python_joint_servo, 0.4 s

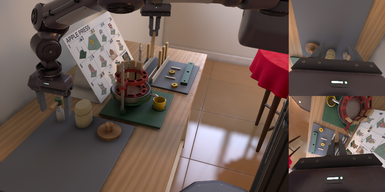R joints 109 37 -116 106 -72 10 36, 468 -161 280, 0 0 -100, 86 52 0, 11. L joints 90 30 -124 57 -60 18 42, 601 300 154, 0 0 -100, 99 17 0, 74. Torso joints 824. Base. Camera 99 827 663, 31 -78 -55, -92 -40 5
right.servo_j([1.895, 0.647, -2.019, 1.846, -1.261, 0.172, 0.627])
right.gripper.move(0.011)
left.servo_j([1.574, 0.515, -2.171, 0.990, -1.047, 0.312, 0.727])
left.gripper.move(0.074)
torso.move(0.824)
base.move(0.000, 0.000, 0.000)

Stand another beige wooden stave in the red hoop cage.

right.servo_j([1.925, 0.408, -2.020, 1.793, -1.205, 0.250, 0.643])
right.gripper.move(0.008)
left.servo_j([1.572, 0.514, -2.171, 0.988, -1.046, 0.312, 0.728])
